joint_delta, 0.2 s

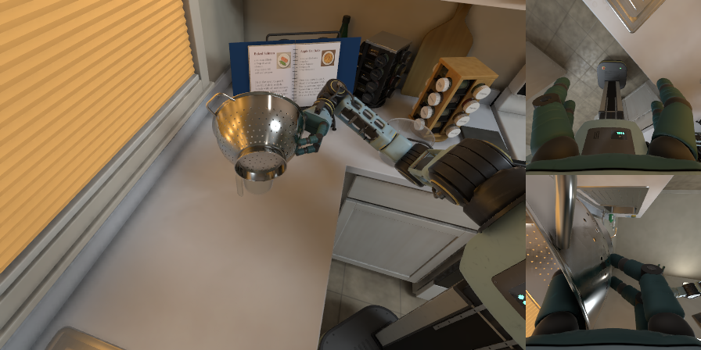R joints -40 24 85 101 -48 97 17, 220 -518 270, 83 55 -11, -56 83 -8, 0, tips 18 -13 127, 19 0 128, -19 -1 128, -19 -14 128. L joints 147 3 -115 67 -31 98 -34, 411 -18 453, 0 0 -100, 0 -100 0, 112, tips 19 66 131, 19 -66 131, -19 -66 131, -19 66 131. Torso joints 810. Camera 532 -136 723, -32 -57 -76, -89 46 3

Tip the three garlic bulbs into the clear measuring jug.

R515510494458536506515500t500511496i500469472m500471473r500527485 L500501500502500500500500
